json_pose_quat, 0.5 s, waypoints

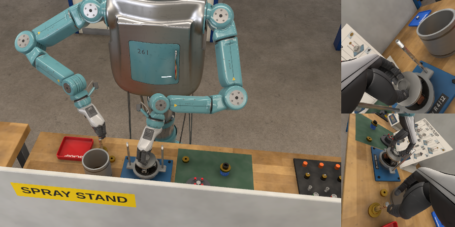R 348 -193 119, 0 -1 -100, 69 72 -1, 15, tips 15 26 124, 15 68 126, 6 44 74. L 428 9 104, 0 0 -100, -97 24 0, 23, tips 15 -28 124, 24 -67 125, 6 -65 125. Base. Camera 1250 199 1190, -70 -8 -71, -12 99 1
{"right": {"position": [0.348, -0.193, 0.119], "rotation": [0.000, -0.374, -0.927, 0.004], "gripper": 0.015, "thumb": [0.015, 0.026, 0.124], "index": [0.015, 0.068, 0.126], "middle": [0.006, 0.044, 0.074]}, "left": {"position": [0.428, 0.009, 0.104], "rotation": [0.001, -0.616, 0.787, -0.002], "gripper": 0.023, "thumb": [0.015, -0.028, 0.124], "index": [0.024, -0.067, 0.125], "middle": [0.006, -0.065, 0.125]}, "base": [0.000, 0.000, 0.000]}

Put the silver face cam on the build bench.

{"right": {"position": [0.348, -0.194, 0.126], "thumb": [0.015, 0.025, 0.124], "index": [0.015, 0.067, 0.126]}, "left": {"position": [0.362, 0.050, 0.119], "rotation": [0.001, -0.616, 0.788, 0.002], "gripper": 0.007, "thumb": [0.018, -0.053, 0.116], "index": [0.022, -0.053, 0.121], "middle": [0.005, -0.053, 0.120]}}
